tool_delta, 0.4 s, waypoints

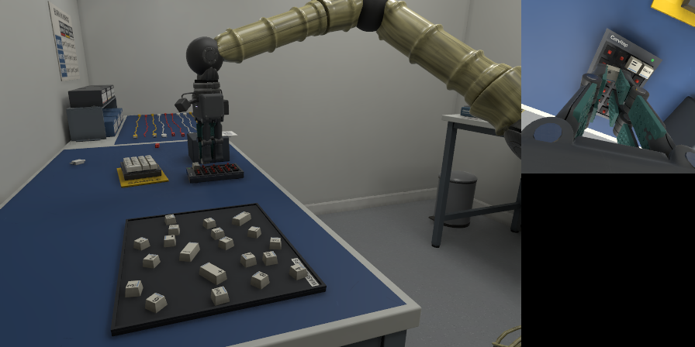R -129 202 868, 0 100 -1, -46 1 89, 15. Camera 1129, 0 28 96, 100 1 0

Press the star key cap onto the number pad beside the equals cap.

R496522506499500520485
